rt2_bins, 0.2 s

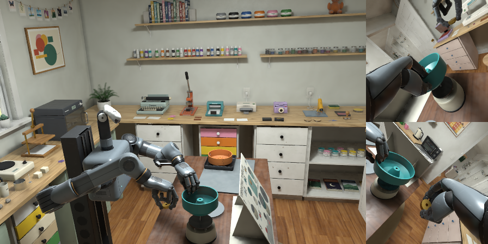R 440 -461 265, 12 -6 -99, 99 11 12, 22, tips 16 26 123, 25 66 124, 6 64 124, -14 43 56. L 495 -232 191, 25 -27 -93, -63 69 -37, 0, tips 16 -40 122, 24 -53 124, 6 -53 124, -14 -60 121. Base. Camera 689 -1487 943, -15 94 -31, 99 15 -5

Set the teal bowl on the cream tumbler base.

0 128 128 128 128 128 128 235 128 128 128 128 128 128 128 128 128 128 128 128 129 128 123 128 128 128 255 128 128 128 128 128 128 128 128 128 128 128 128 128 128 128
